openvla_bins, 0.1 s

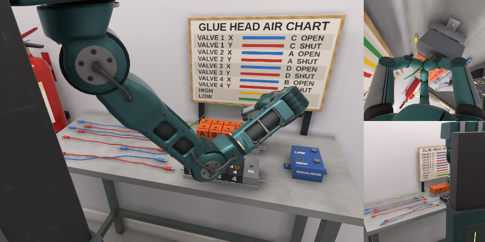R 243 4 860, -31 42 85, -56 65 -52, 8, tips 0 -14 136, 7 4 132, -12 7 136. Base. Camera 534, -5 -87 -48

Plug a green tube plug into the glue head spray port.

128 129 128 128 128 128 0 128 128 128 128 129 128 129 127 127 128 128 128
